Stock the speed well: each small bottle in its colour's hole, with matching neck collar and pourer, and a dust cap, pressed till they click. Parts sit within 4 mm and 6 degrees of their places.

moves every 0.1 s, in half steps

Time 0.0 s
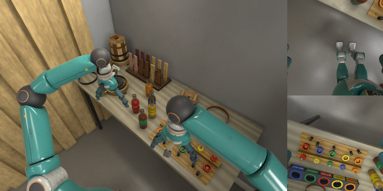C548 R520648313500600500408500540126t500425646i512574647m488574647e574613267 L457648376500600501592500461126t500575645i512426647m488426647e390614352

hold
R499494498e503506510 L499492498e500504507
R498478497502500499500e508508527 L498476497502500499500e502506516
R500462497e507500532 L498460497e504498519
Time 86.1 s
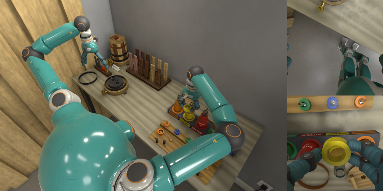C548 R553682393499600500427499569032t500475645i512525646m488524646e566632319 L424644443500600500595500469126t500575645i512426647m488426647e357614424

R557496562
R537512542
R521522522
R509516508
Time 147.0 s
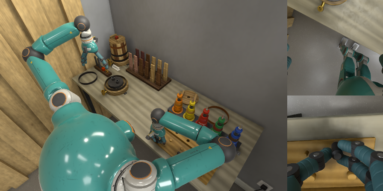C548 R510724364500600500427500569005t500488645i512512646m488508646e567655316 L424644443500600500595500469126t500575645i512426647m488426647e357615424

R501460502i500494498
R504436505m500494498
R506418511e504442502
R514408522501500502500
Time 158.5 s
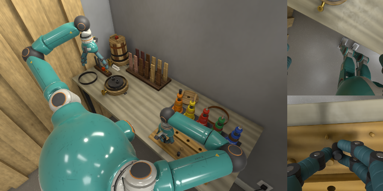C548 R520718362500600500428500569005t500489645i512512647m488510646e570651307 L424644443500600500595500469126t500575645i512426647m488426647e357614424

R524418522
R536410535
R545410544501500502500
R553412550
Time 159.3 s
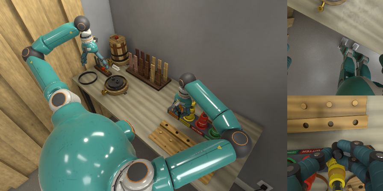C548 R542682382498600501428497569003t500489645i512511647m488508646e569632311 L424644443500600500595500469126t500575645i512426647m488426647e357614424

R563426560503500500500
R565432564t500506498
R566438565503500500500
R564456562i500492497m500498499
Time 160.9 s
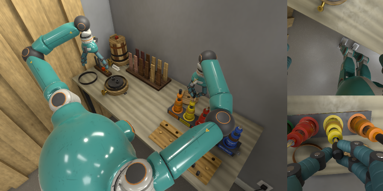C548 R562671403496600503428495569003t500489645i512511647m488508646e560628328 L424644443500600500595500469126t500575645i512426647m488426647e357614424

R500520500
R500522500e505504496
R500522500
R500520500
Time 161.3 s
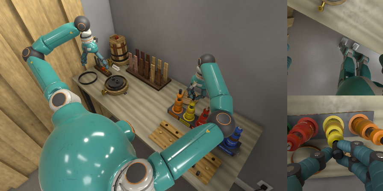C548 R562676403496600503428495569003t500489645i512511647m488508646e561629327 L424644443500600500595500469126t500575645i512426647m488426647e357615424

R500516500t500505498m500500501
R500512500
R500506500
hold
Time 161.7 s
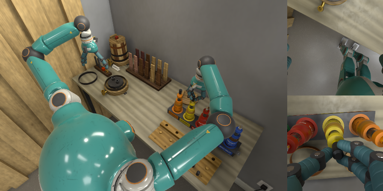C548 R562678403496600503428495569003t500489645i512511646m488508647e561630327 L424644443501600500595500469126t500575645i512426647m488426647e357615424

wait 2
Rt500503499i500494498
Rt500501500i500498500
Rt500499500i500501500m500501500
Rt500498500i500502500m500503500
Rt500497500i500503500m500504500
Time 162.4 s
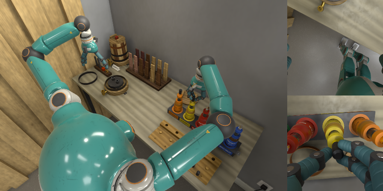C548 R562678403496600503428495569005t500488646i512512647m488508646e561630327 L424644443500600500595500469126t500575645i512426647m488426647e357615424

Rt500495500i500504500m500506501
Rt500488500i500513500m500516501
Rt500481500i500524499m500527500
Rt500481500i500528498m500532498
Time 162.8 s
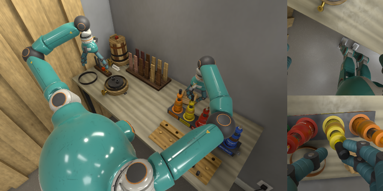C548 R562678403496600503428495569027t500477646i512523647m488520647e561630327 L424644443500600500595500469126t500575645i512426647m488426647e357615424

Ri500525497m500528497
Ri500515498
Ri500498501m500499501
Ri500491502m500491502
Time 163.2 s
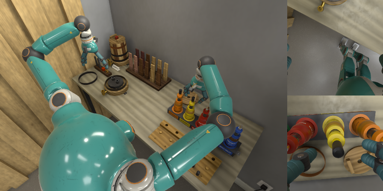C548 R562678403496600503428495569064t500464646i512545645m488546644e561631327 L424644443500600500595500469126t500575645i512426647m488426647e357615424

Ri500490502m500489502
hold
Ri500497500
R500504500
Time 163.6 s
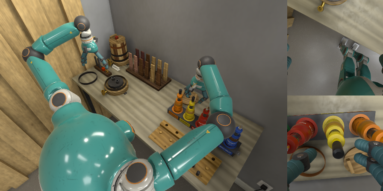C548 R562678403496600503428495569054t500464646i512536647m488536646e561631327 L424644443501600500595500469126t500575645i512426647m488426647e357615424

R498522501499500498500
R500544503496500495500
R500564503495500494500
R500574503496500495500
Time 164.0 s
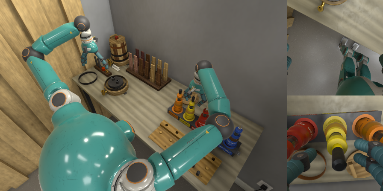C548 R562684403498600501428498569054t500464646i512535646m488535646e561634328 L424644443500600500595500469126t500575645i512426647m488426647e357615424

R498570501498500497500
R500554500
R500536500
R500526500
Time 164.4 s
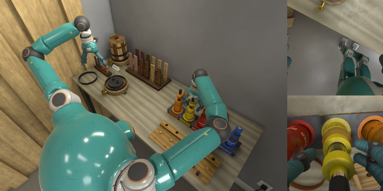C548 R562698403500600500428500569054t500464646i512535646m488535646e562641328 L424644443500600500595500469126t500575645i512426647m488426647e357615424

R500520500
R500524500
R500530500e500508500
R499536498
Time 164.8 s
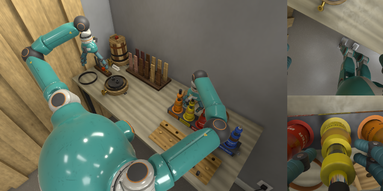C548 R562699403500600501428499569054t500464646i512535646m488535646e561641328 L423644443501600500595500469126t500575645i512426647m488426647e357614424

R500536497
hold
hold
hold
hold
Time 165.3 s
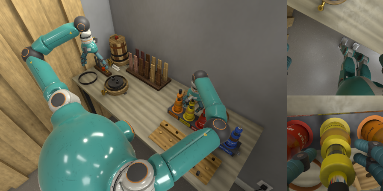C548 R562699403499600501428499569054t500464646i512535646m488535646e561641328 L423644443500600500595500469126t500575645i512426647m488426647e357614424

R500512497t500505500i500492500m500492500
R500486497i500490500m500490500
R502446499t500505500i500495500m500495500
R500402500t500505500i500495500m500495500
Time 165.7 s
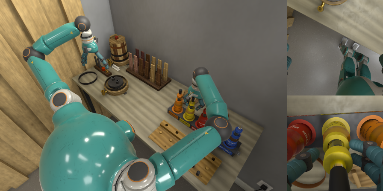C548 R562692403500600500428500569042t500469646i512528647m488528647e562639328 L424644443500600500595500469126t500575645i512426647m488426647e357615424

R497382500t500503500i500499500m500499500
R497390492t500504499i500497500m500497500e490438500
R488422467t500503500
R475458436t500504499i500498500m500498500
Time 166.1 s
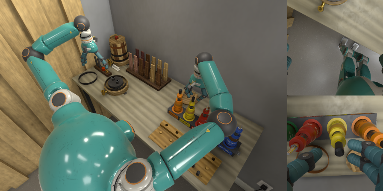C548 R560672399500600500428500569035t500473645i512526646m488525646e561627326 L423644443501600500595499469126t500575645i512426647m488426647e357615424

R466500415t500501500m500499500
R464532405
R464556405
R463564410e526520418
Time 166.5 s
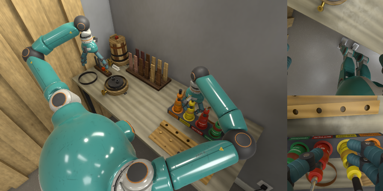C548 R552679379500600500428500569034t500474645i512525646m488525646e569629309 L424644443501600500595499469126t500575645i512426647m488426647e357615424

R465568414
R466570415
R468578417498500501500
R468578421
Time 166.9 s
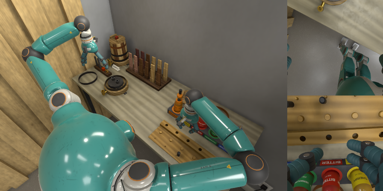C548 R545694361500600500428500569034t500474645i512525646m488525646e573634293 L424644443501600500595500469126t500575645i512426647m488426647e357614424

R470582427
R473584430
R477580442
R482572453
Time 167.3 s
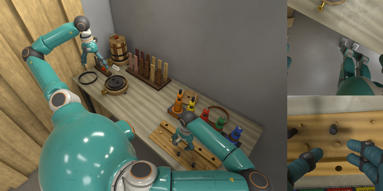C548 R540711347500600500428500569034t500474645i512525646m488525646e574641282 L424644443501600500595500469126t500575645i512426647m488426647e357614424

R488554471
R494536482
R498518494
hold
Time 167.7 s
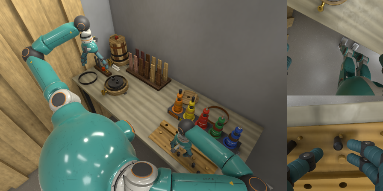C548 R538717343500600500428500569034t500474645i512525646m488525646e574645279 L424644443501600500595500469126t500575645i512426647m488426647e357614424

hold
R500500500
R500502500t500504500i500496500m500496500
R500510500i500495500m500495500e501498504
R499520498t500504500
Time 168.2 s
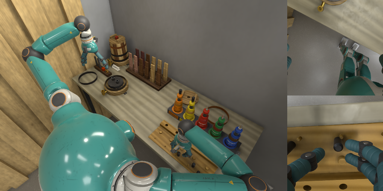C548 R538719343500600500428500569027t500477645i512522646m488521646e574645279 L424644443500600500595500469126t500575645i512426647m488426647e357614424

R500526500t500504500i500495500m500495500
R500528500t500504500i500495500m500495500
R500522500t500504500
R500512500t500504500i500495500m500495500
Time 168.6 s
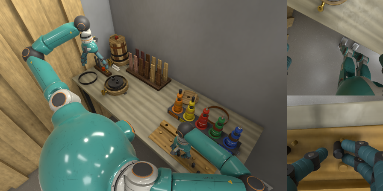C548 R538723343500600500428500569019t500481645i512517646m488517646e574648280 L424644443500600500595500469126t500575645i512426647m488426647e357615424

Rt500504500i500495500m500495500
R498502501t500504500i500495500m500495500
Rt500504500i500495500m500495500
Rt500504500i500495500m500495500
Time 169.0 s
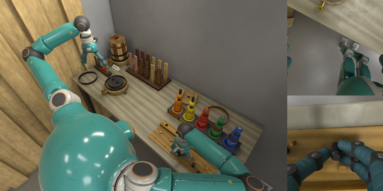C548 R538724344500600500428500569009t500486645i512511647m488511647e574648280 L424644443501600500595500469126t500575645i512426647m488426647e357615424

Rt500504500i500495500m500495500
Rt500499500i500498500m500500499
Rt500503499i500498499m500498499
Rt500507497i500496498m500496498
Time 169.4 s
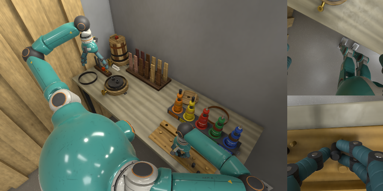C548 R538724344500600500428500569007t500486646i512510647m488510646e574648280 L424644443501600500595500469126t500575645i512426647m488426647e357615424

Rt500510496i500494497m500494498
Rt500506497i500496498m500496498
R500498500t500505498m500495498
R500480500i500495498
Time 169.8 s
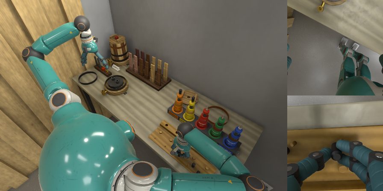C548 R538724343500600500428500569005t500487645i512510646m488510646e574648280 L424644443500600500595500469126t500575645i512426647m488426647e357615424

R501458502
R510436510
R522420523
R536410538t500506498
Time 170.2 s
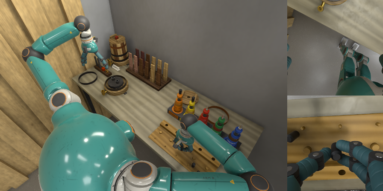C548 R542709347500600500428500569005t500487645i512510646m488510646e574641280 L424644443501600500595500469126t500575645i512426647m488426647e357615424

R543410548501500502500
R548412554
R552416559501500502500
R554418562501500502500t500507498i500494498e496468541
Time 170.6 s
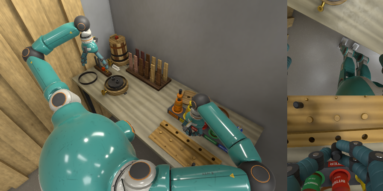C548 R552690359498600501428498569005t500487645i512510646m488510646e573634285 L424644443500600500595500469126t500575645i512426647m488426647e357615424

R557422562m500495498e495470544
R560424563503500500500t500507497m500494498e493474550
R559430566e492480556
R562430569503500500500t500508496i500493497e486476565
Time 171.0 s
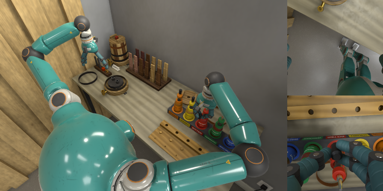C548 R565674373497600502428497569005t500488645i512510647m488510646e572628296 L424644443500600500595500469126t500575645i512426647m488426647e357614424

R562440569
R561454564t500507497
R553476558502500499500
R536502538
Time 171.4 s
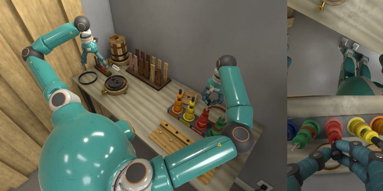C548 R576666385497600503427496569004t500488645i512509646m488510646e568625311 L424644443500600500595500469126t500575645i512426647m488426647e357614424

R518518517
R507516502
R503506500
hold
hold
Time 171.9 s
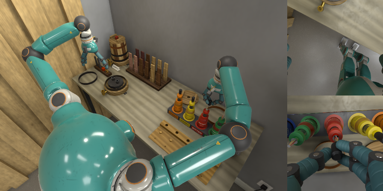C548 R578669387497600503428496569004t500488645i512509646m488510646e567626314 L424644443501600500595500469126t500575645i512426647m488426647e357614424

hold
hold
R497508500501500502500
R497514500501500504500
R498518501
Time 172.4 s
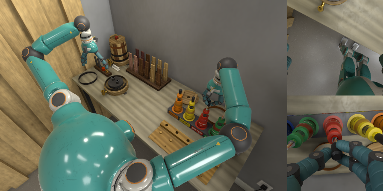C548 R578670387496600503428495569004t500488645i512509646m488510646e567627313 L424644443501600500595500469126t500575645i512426647m488426647e357614424

R500516500
R500520500
R500522500
R500522500
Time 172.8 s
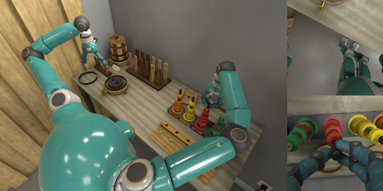C548 R577675387496600503428494569004t500488645i512509646m488510646e568630313 L424644443500600500595500469126t500575645i512426647m488426647e357614424

R500520500
R500516500
R500512500
R500506500
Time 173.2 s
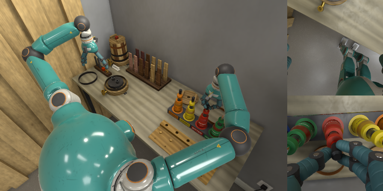C548 R577678387495600503428494569004t500488645i512509646m488510646e568631312 L424644443500600500595500469126t500575645i512426647m488426647e357614424

hold
hold
Rt500504499i500497499m500497499
Rt500499500i500499500m500499500
Rt500498500i500502500m500502500
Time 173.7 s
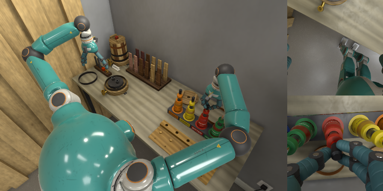C548 R577678387496600503428494569006t500487645i512510647m488510647e568632312 L424644443500600500595500469126t500575645i512426647m488426647e357614424

Rt500497500i500503500m500503500
Rt500497500i500504500m500504500
Rt500492500i500510500m500510500
Rt500484500i500517500m500517500
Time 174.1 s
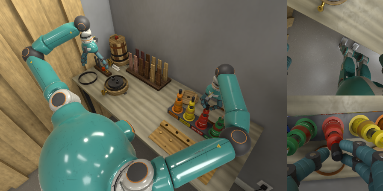C548 R577678387495600503428494569018t500481645i512516647m488516647e568632312 L424644443500600500595500469126t500575645i512426647m488426647e357614424

Rt500481500i500521500m500521500
hold
hold
hold
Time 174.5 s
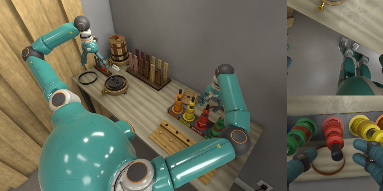C548 R577678387496600503428494569053t500464645i512535647m488535647e568632312 L424644443500600500595500469126t500575645i512426647m488426647e357614424

hold
R500512500499500498500
R501532502498500497500e501506502
R500556503496500495500
R500570503495500494500
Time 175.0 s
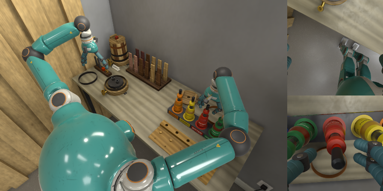C548 R578685388498600502428497569054t500464645i512535647m488535647e569633313 L424644443500600500595500469126t500575645i512426647m488426647e357614424

R500572500496500495500
R500562500
R500546500
R500530500
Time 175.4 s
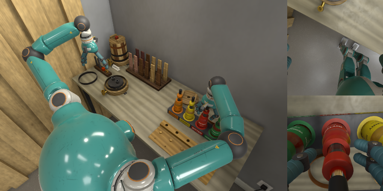C548 R578698388500600500427500569054t500464645i512535647m488535647e569640313 L424644443500600500595500469126t500575645i512426647m488426647e357614424

R500522500
R500522500
R500528500
R502534499
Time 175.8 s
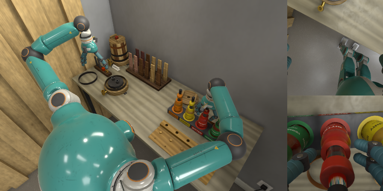C548 R578699388500600501428499569054t500464645i512535647m488535647e569641313 L423644443501600500595499469126t500575645i512426647m488426647e357614424

R500536497
R500536497
hold
hold
R502514496t500505500i500495500m500492500
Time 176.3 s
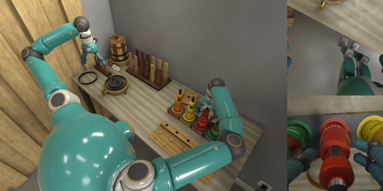C548 R577699388500600502428498569054t500464645i512535647m488535647e569641313 L423644443500600500595500469126t500575645i512426647m488426647e357614424

R502488496m500490500
R500446497i500495500m500495500e498464501
R500404500t500505500i500495500m500495500
R499382498t500505500i500495500
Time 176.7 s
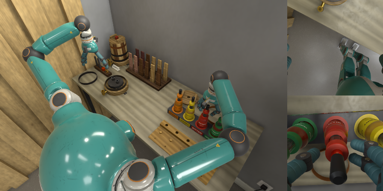C548 R578689388500600501428499569043t500469645i512530647m488528647e569635313 L424644443500600500595500469126t500575645i512426647m488426647e357615424

R494392492t500505500i500495500
R489418468498498501500i500497499m500497499
R479454438498494501500i500498500m500499500
R469500416500492500500e522492413
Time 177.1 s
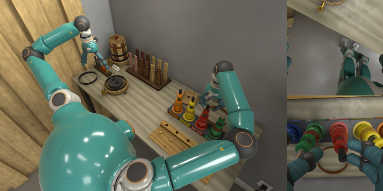C548 R574671379500600500426500567034t500474645i512525646m488525646e569627308 L424644443501600500595500469126t500575645i512426647m488426647e357614424

R465534406500490500500
R465554406498490501500
R466560411498488501500
R467566412498488501500
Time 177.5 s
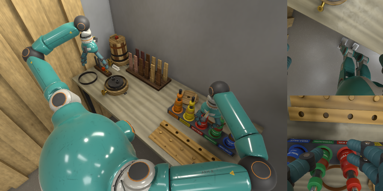C548 R567682359500600500420500560034t500474645i512525647m488525647e573630287 L424644443501600500595499469126t500575645i512426647m488426647e357615424

R468570414498488501500
R469574418500488500500
R470578423500488500500
R473582428498490501500
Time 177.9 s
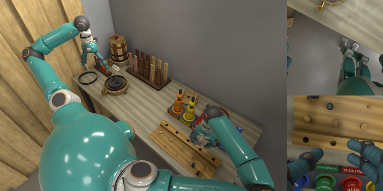C548 R560698341501600501415500553034t500474645i512525647m488525647e572633269 L424644443501600500595499469126t500575645i512426647m488426647e357615424

R476584431498490501500e486506445
R480580443498492501500
R484572455500494500500
R488554471500496500500
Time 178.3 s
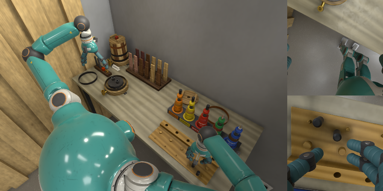C548 R556713331500600500413500549034t500474645i512525647m488525647e569635260 L424644443501600500595500469126t500575645i512426647m488426647e357615424

R494536482500496500500
R498518494
hold
R500500500
hold
R500502500t500504500i500495500m500496500
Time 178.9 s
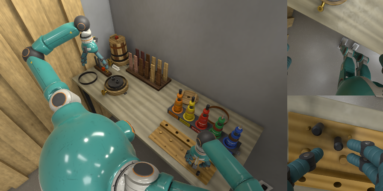C548 R555717329500600500412500548034t500474645i512525647m488525647e569636258 L424644443501600500595500469126t500575645i512426647m488426647e357615424

R500512500m500495500
R500522500t500505500i500495500m500495500
R500526500t500504500i500495500m500495500
R500526500t500504500i500495500m500495500
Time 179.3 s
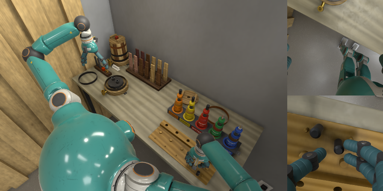C548 R555721329500600500412500548023t500479645i512520647m488520647e569638259 L424644443501600500595500469126t500575645i512426647m488426647e357615424

R500520500t500504500i500495500m500495500
R500512500t500504500i500495500m500495500
R500506500t500504500i500495500m500495500
Rt500504500i500495500m500495500
